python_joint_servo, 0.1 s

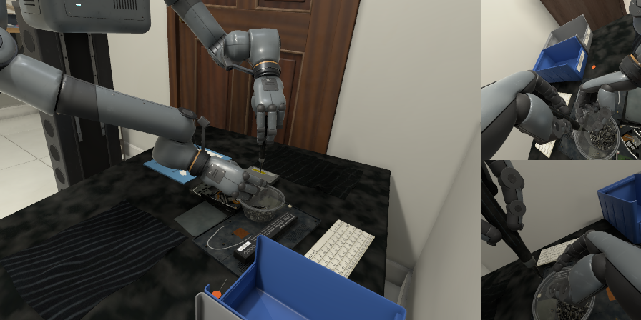R joints 40 30 -74 82 151 32 -17, 576 66 603, 30 82 -49, 94 -35 0, 9, tips 17 29 123, 25 64 125, 6 44 75, -13 40 67. L joints 24 36 -37 109 39 -64 2, 566 85 716, 6 3 -100, -69 73 -2, 7, tips 17 -34 123, 24 -57 124, 6 -59 124, -14 -43 56. Torso joints 527. Base. Camera 883 -468 960, -50 74 -44, 81 59 7
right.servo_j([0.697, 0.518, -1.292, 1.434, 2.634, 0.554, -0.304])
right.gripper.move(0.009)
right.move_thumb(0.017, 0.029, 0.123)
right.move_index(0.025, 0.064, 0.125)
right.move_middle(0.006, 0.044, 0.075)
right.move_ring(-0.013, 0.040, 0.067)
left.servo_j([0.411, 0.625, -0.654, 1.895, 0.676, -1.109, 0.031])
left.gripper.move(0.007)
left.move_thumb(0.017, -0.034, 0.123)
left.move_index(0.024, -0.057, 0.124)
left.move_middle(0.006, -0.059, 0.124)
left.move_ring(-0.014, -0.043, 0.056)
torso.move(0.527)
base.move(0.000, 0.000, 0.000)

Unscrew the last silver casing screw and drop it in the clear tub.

right.servo_j([0.696, 0.517, -1.293, 1.436, 2.634, 0.558, -0.306])
right.move_thumb(0.016, 0.029, 0.123)
left.servo_j([0.460, 0.632, -0.670, 1.837, 0.830, -1.061, -0.152])
left.gripper.move(0.000)
left.move_thumb(0.022, -0.069, 0.106)
left.move_index(0.023, -0.039, 0.116)
left.move_middle(0.006, -0.039, 0.112)
left.move_ring(-0.013, -0.042, 0.057)
